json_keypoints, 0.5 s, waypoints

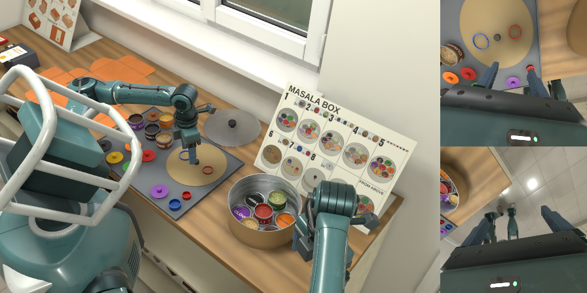R 442 -237 290, 0 0 -100, 0 -100 0, 110. L 405 331 125, 0 -1 -100, -8 -100 1, 62. Base. Camera 86 -553 1035, 31 65 -69, 90 -43 0
{"right": {"points": [442.3, -237.5, 409.7, 442.3, -172.3, 289.8, 442.1, -302.3, 289.6]}, "left": {"points": [405.3, 331.8, 244.9, 402.0, 290.4, 125.1, 408.8, 371.6, 124.6]}, "base": [0.0, 0.0, 0.000]}

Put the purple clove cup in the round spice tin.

{"left": {"points": [358.8, 524.3, 230.6, 342.1, 486.8, 110.7, 375.3, 561.2, 110.5]}}
